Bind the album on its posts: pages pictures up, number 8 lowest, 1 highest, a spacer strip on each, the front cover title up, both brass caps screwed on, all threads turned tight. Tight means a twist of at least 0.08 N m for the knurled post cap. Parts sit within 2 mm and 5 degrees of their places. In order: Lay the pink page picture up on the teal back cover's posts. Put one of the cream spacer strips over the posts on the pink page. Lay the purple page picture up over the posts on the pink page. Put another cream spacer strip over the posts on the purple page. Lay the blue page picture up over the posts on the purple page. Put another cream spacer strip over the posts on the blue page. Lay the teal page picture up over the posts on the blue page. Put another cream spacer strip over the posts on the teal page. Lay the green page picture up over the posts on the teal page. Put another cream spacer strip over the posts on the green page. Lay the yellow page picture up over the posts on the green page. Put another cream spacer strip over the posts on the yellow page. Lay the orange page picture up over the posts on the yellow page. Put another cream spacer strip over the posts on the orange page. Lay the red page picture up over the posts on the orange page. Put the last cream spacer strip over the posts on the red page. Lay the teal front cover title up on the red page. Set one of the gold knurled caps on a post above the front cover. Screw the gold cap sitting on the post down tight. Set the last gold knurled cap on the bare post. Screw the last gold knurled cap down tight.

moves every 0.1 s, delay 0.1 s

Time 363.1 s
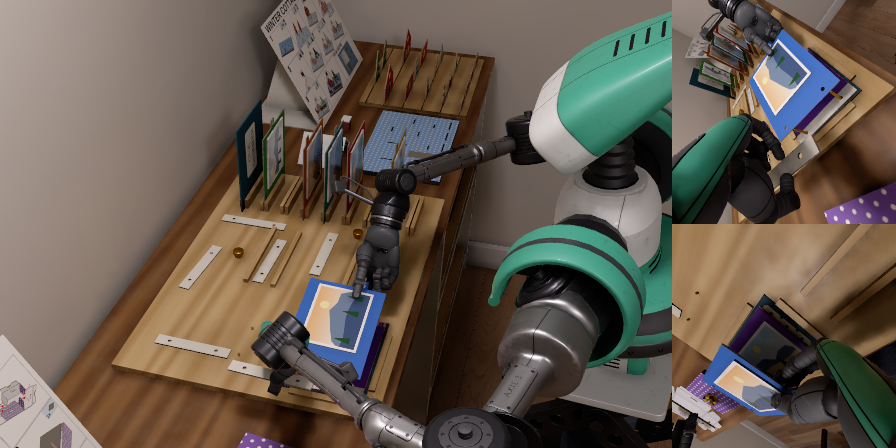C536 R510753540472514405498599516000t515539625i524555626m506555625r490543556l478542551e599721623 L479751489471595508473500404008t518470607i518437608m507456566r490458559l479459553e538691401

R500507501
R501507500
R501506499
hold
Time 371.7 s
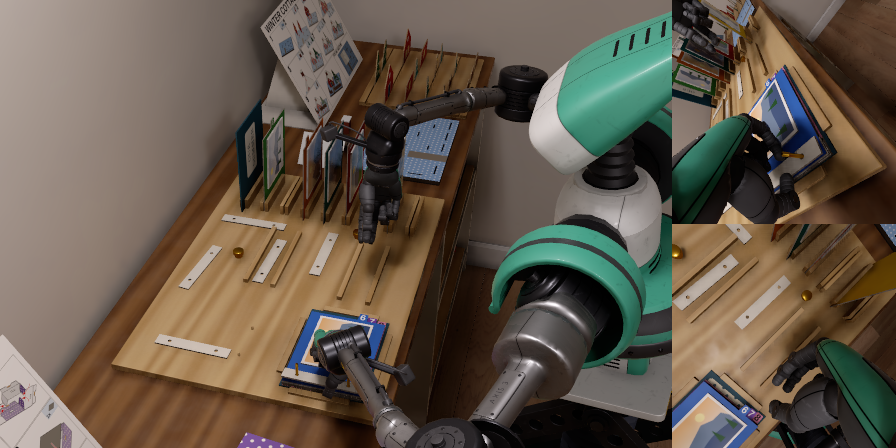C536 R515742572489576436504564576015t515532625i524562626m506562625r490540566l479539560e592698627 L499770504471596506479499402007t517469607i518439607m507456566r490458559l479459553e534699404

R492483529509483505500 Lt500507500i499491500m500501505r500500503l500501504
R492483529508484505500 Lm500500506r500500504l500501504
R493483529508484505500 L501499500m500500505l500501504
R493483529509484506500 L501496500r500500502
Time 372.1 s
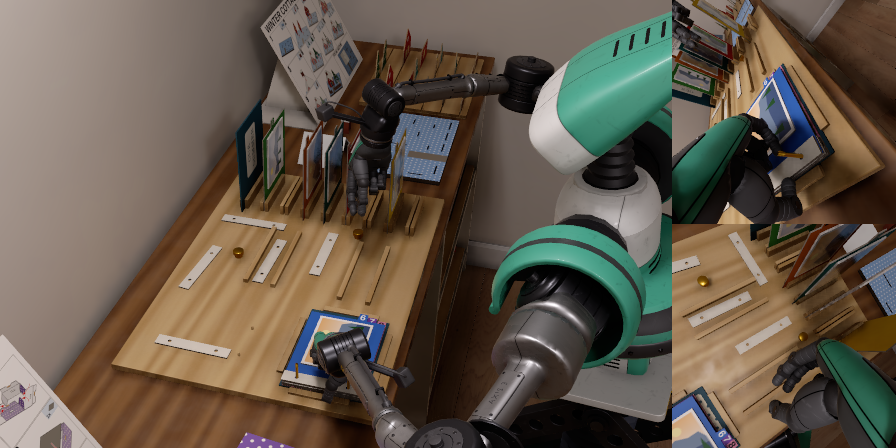C536 R512735585498583445480554582015t515532625i524562626m506562625r490540566l479539560e594694629 L499771504471596506479499402017t517476607i517431608m507457571r490458562l479460557e534699404

R493483529509484506500 L500490500r500500502
R493482529509484506500e509489504 L500482500
R493482529509484505500 L499477501r500501501
R493483528509483505500 L492476505500500499500m500500501
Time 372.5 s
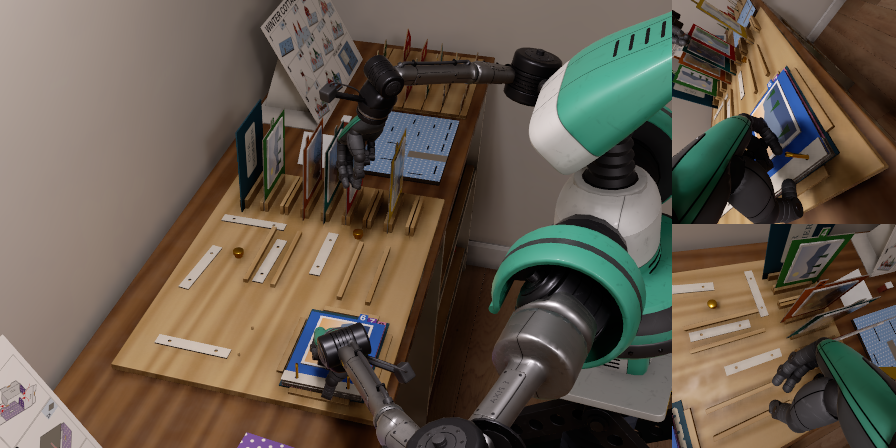C536 R509728597503589455458542580015t515532625i524562626m506562625r490540566l479539560e597690630 L499767504471596506479499402018t517476607i517430608m507457574r490458564l478461559e535697403

R493484528509483505500 L483479509500501498500r500501501
R493483529509484505500 L470487516499502496500e479517518
R493483528509484505500 L459494521499502495500
R493485528508484505500 L452500524499502495500
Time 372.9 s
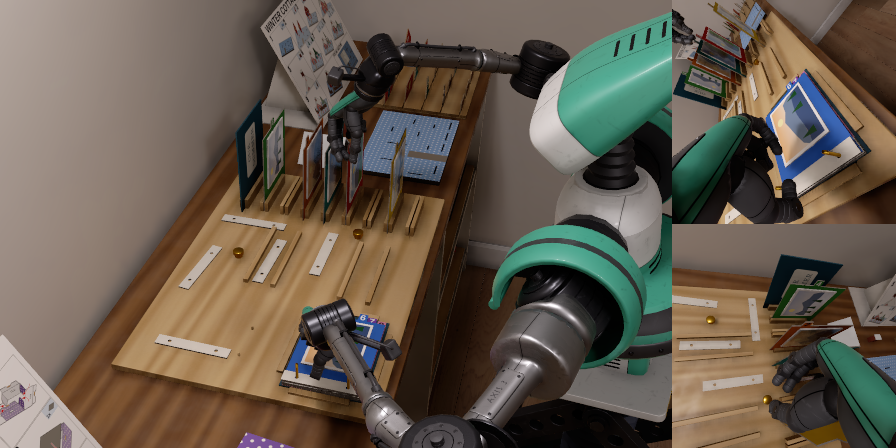C536 R507721610506595468437528572015t515532625i524562626m506562625r490540566l479539560e600688631 L493759507474596506477500403019t517477607i517430608m507457574r490460565l478461559e531700406

R493487528508483505500 L450504523499502496500
R494492528509483505500 L449507521499502498500
R495497528509484506500 L449508520499501499500
R495502528509484506500e510501503 L448510519499501499500
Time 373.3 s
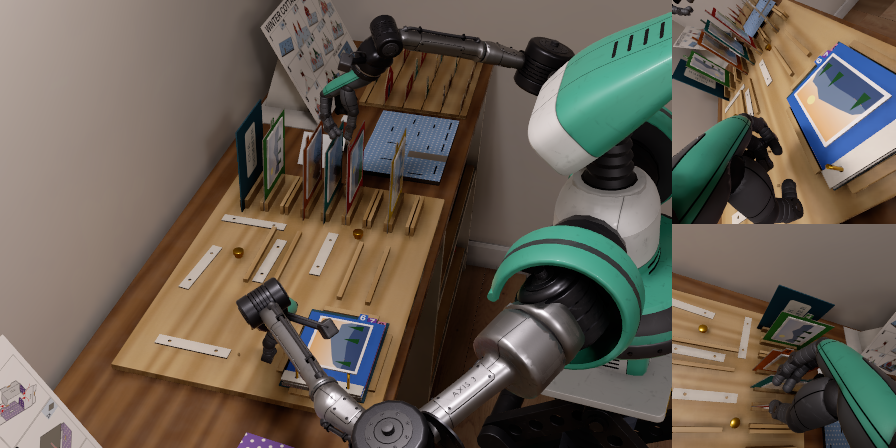C536 R504716622506598482420516557015t515532625i524562626m506562625r490540566l479539560e602687632 L473760517481598505474500403019t517477607i517430608m507457574r490460566l478461559e519710422

R495505528509484505500e511501503 L448510519499501499500
R495506527508484505500 L450510518499501499500
R495507525507486504500 L454510517499500499500
R496504519506489504500 L465507513
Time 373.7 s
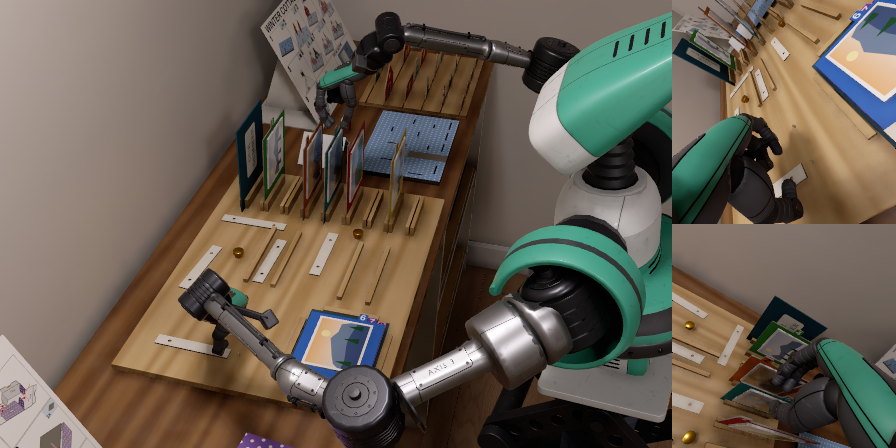C536 R501718634502600495408504538015t515532625i524562626m506562625r490540566l479539560e606688633 L452764525484599505472500404019t517477607i517430608m507457574r490460566l478461559e510715443

R498503512504493503500 L477505507500500500500
R500501505 L488502502
R500499501501499501500
hold
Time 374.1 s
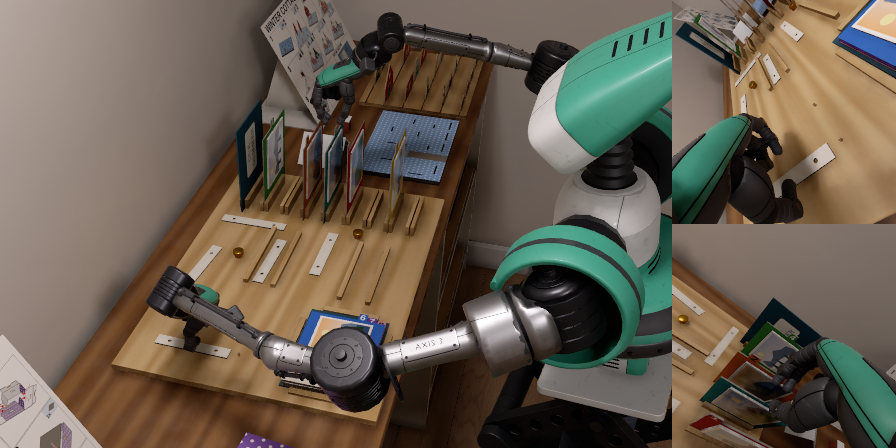C536 R500719641498600501404498528015t515532625i524562626m506562625r490540566l479539560e608689634 L441766529486599505472501404019t517477607i517430608m507457574r490460566l478461559e507714458

L500501499499500501500
hold
R501500500
R501500500
